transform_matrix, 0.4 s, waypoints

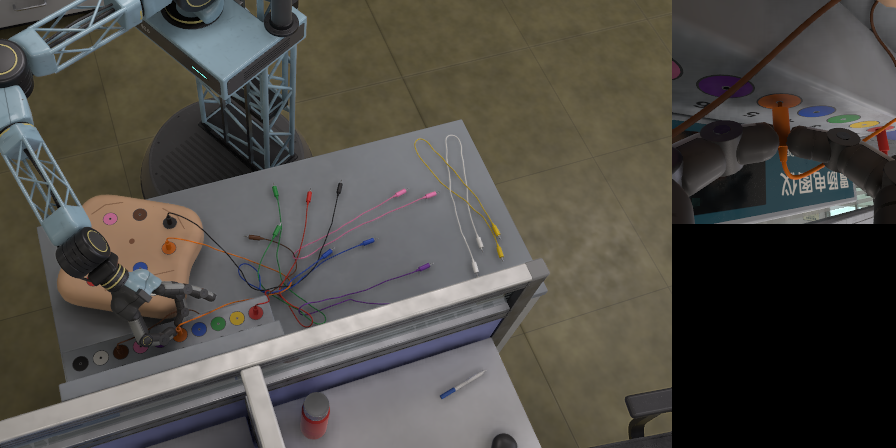R 653 573 130, -20 70 -69, -98 -20 8, 5, tips 0 -16 158, 30 97 175, 0 12 161, -30 97 175. Base. Camera 952 1186 1811, -39 -28 -88, -67 74 6
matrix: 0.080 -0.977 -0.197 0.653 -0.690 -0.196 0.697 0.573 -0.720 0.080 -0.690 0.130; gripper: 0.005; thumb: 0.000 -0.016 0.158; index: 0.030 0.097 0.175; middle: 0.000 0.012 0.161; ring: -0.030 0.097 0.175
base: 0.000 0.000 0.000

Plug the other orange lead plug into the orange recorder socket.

matrix: 0.073 -0.977 -0.199 0.653 -0.682 -0.194 0.705 0.573 -0.728 0.084 -0.681 0.128; gripper: 0.008; thumb: 0.000 -0.018 0.158; index: 0.030 0.095 0.176; middle: 0.000 0.013 0.161; ring: -0.030 0.095 0.176
